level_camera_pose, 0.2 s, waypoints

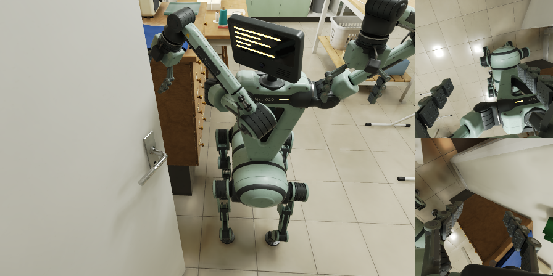R -183 443 780, -46 84 28, -62 -53 58, 80. L 378 431 619, -1 100 0, -100 -1 6, 116. Camera 1582, -1 67 74, 100 2 0
R454611445454584528438447558080 L594608405499600500400499506116

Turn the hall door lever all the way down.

R461613440439572533445431547080 L596607405500600500400500506116
